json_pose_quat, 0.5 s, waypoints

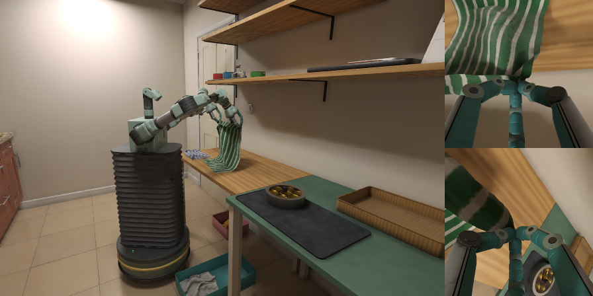R 651 8 328, 55 20 -81, 67 -68 29, 2, tips 0 -13 142, 7 -1 146, -7 -2 145. L 484 241 325, 50 2 -86, -65 67 -36, 2, tips 0 6 146, 10 -6 141, -5 -9 146. Base. Camera 632 -1552 546, -6 97 -24, 100 7 1
{"right": {"position": [0.651, 0.008, 0.328], "rotation": [0.027, 0.862, 0.401, 0.309], "gripper": 0.002, "thumb": [0.000, -0.013, 0.142], "index": [0.007, -0.001, 0.146], "middle": [-0.007, -0.002, 0.145]}, "left": {"position": [0.484, 0.241, 0.325], "rotation": [0.242, -0.397, 0.880, -0.098], "gripper": 0.002, "thumb": [0.000, 0.006, 0.146], "index": [0.010, -0.006, 0.141], "middle": [-0.005, -0.009, 0.146]}, "base": [0.000, 0.000, 0.000]}

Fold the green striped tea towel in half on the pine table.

{"right": {"position": [0.694, 0.037, 0.274], "rotation": [0.022, 0.856, 0.400, 0.327], "gripper": 0.017, "thumb": [0.000, -0.001, 0.135], "index": [-0.022, -0.013, 0.123], "middle": [0.020, -0.011, 0.123]}, "left": {"position": [0.526, 0.272, 0.271], "rotation": [0.216, -0.399, 0.888, -0.072], "gripper": 0.015, "thumb": [0.000, -0.016, 0.131], "index": [-0.006, 0.003, 0.131], "middle": [0.021, 0.012, 0.122]}}
